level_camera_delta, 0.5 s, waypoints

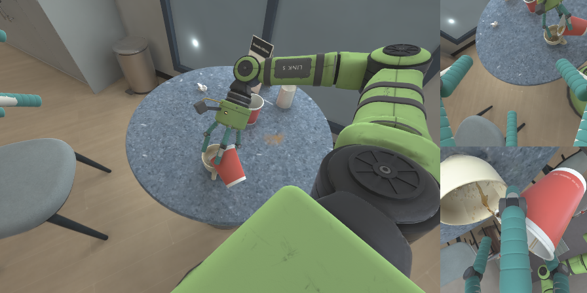R -8 452 306, -34 72 -61, 82 -9 -57, 78. L -261 159 219, 43 63 65, 83 0 -55, 102. Camera 1306, 0 80 60, 100 0 0

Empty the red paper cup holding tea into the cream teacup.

R497501503487506493499 L500500500
